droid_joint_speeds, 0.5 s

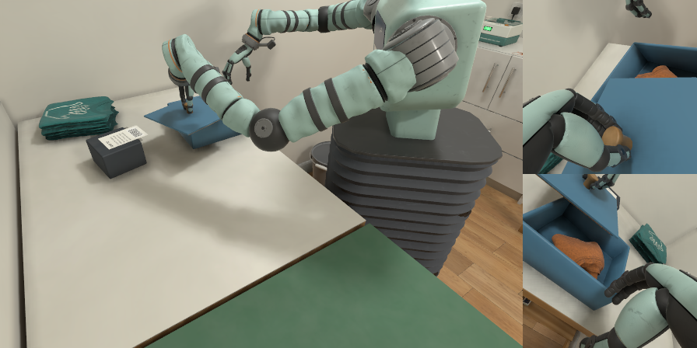R joints 50 64 -40 111 84 -73 40, 519 -209 921, -1 -1 -100, 84 54 -1, 53, tips 13 6 105, 18 72 105, 3 72 105. L joints 61 18 -19 74 82 -99 8, 604 52 932, 0 0 -100, -54 84 0, 12, tips 13 -26 105, 18 -51 106, 4 -49 105. Torso joints 237. Base. Camera 241 856 1335, 15 -78 -60, -98 -18 0

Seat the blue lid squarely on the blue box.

[0.01, 0.00, 0.00, 0.00, 0.00, -0.01, 0.01, 0.35, 0.000, 0.000, 0.000, 0.000, 0.000, 0.000, 0.000, 0.000, 0.000, 0.40, -0.36, -0.17, -0.71, 0.12, 0.22, -0.58, 1.00, 0.000, 0.000, 0.000, 0.000, 0.000, 0.000, 0.000, 0.000, 0.000, -0.001, 0.000, 0.000, 0.000]
